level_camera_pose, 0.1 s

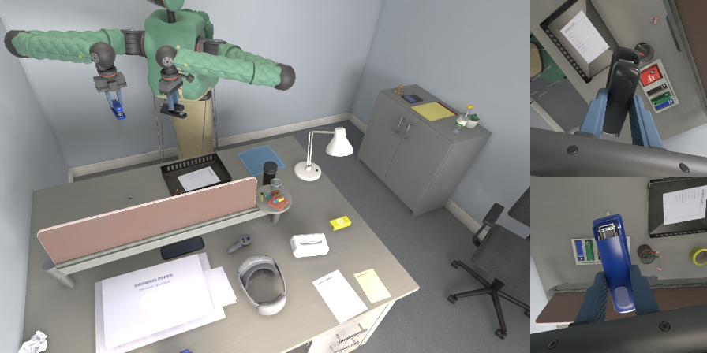R -572 748 1218, 0 100 0, 82 0 57, 27. L -338 752 1241, 0 100 0, -32 0 -95, 27. Base. Camera 1345, 5 68 74, 100 -7 0
R357687555500600500582500557027 L416688560500600500468500405027 B500500500

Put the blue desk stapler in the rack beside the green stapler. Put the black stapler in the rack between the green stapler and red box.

R356686553500600500582500557018 L416688560500600500468500405018
